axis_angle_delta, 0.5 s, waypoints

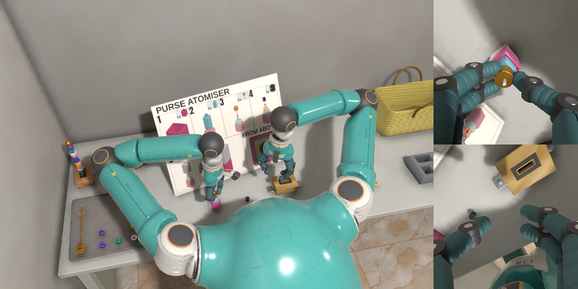R 314 -119 129, 0 0 -100, -57 -82 0, 31, tips 0 -25 145, 12 23 147, -12 24 147. L 329 81 76, 0 0 -100, -83 56 0, 10, tips 0 15 145, 12 -13 146, -12 -12 147. Base. Camera -322 236 1034, 66 -17 -73, -28 -96 -3

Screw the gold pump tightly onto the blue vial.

right thumb: 0.0 0.0 0.0; index: 0.0 -0.1 0.0; middle: 0.0 -0.1 0.0
left position: -0.1 0.1 -1.5; rotation: 0.03 0.02 -1.00 8.6; gripper: 0.0; thumb: 0.0 -2.9 -1.7; index: 0.0 2.4 -1.2; middle: 0.0 2.4 -1.2
base: 0.0 0.0 0.0
